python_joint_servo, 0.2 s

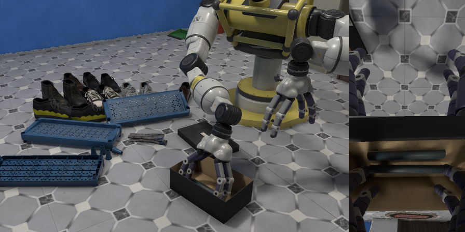R joints 88 -16 -71 44 27 -76 -22, 995 167 60, 45 -6 -89, 15 99 0, 174, tips 29 -102 234, 29 98 234, -29 89 235, -29 -89 235. L joints 105 62 -77 128 87 -96 43, 630 378 285, 0 0 -100, -92 38 1, 202, tips 29 117 235, 29 -117 235, -29 -117 235, -29 117 235. Torso joints 18. Camera 1993 782 1022, -70 -54 -47, -61 79 0
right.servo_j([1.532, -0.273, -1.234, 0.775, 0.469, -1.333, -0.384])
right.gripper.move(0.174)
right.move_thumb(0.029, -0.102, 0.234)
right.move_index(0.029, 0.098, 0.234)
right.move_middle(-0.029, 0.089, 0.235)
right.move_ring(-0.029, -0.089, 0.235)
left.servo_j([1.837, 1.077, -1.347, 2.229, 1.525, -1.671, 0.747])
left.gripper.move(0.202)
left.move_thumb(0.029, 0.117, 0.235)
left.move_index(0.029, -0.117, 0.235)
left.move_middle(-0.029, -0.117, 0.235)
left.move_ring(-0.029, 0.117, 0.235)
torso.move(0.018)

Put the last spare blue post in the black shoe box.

right.servo_j([1.531, -0.273, -1.268, 0.755, 0.490, -1.299, -0.372])
right.gripper.move(0.159)
right.move_thumb(0.029, -0.098, 0.235)
right.move_index(0.029, 0.091, 0.235)
right.move_middle(-0.029, 0.088, 0.235)
right.move_ring(-0.029, -0.088, 0.235)
left.servo_j([1.834, 1.077, -1.348, 2.229, 1.525, -1.668, 0.746])
